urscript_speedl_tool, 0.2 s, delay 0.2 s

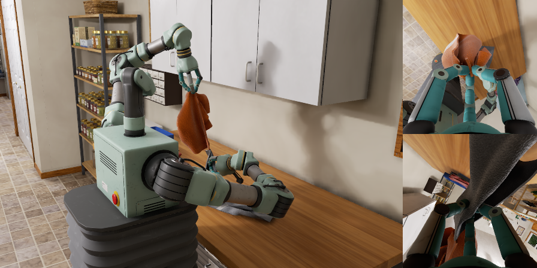R 56 601 1554, -47 42 78, -85 1 -52, 4, tips 0 -9 147, 0 8 144, -10 6 146. L -34 267 1595, 21 97 14, 81 -26 52, 4, tips 0 11 144, 8 -4 143, -9 -5 144. Base. Camera 765, 0 28 96, 100 -1 0

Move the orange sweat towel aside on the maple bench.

speedl(in_tool([-0.036, 0.005, -0.011, 0.00, -0.03, -0.02]), a=5) # right
rq_move(220) # right
set_thumb([0.000, 0.000, 0.000]) # right
set_index([0.000, 0.000, 0.000]) # right
set_middle([0.000, 0.000, 0.000]) # right
speedl(in_tool([-0.002, 0.001, 0.014, 0.00, 0.00, 0.00]), a=5) # left
rq_move(245) # left
set_thumb([0.000, 0.000, 0.000]) # left
set_index([0.000, 0.000, 0.000]) # left
set_middle([0.000, 0.000, 0.000]) # left
set_base([0.000, 0.000, 0.00])
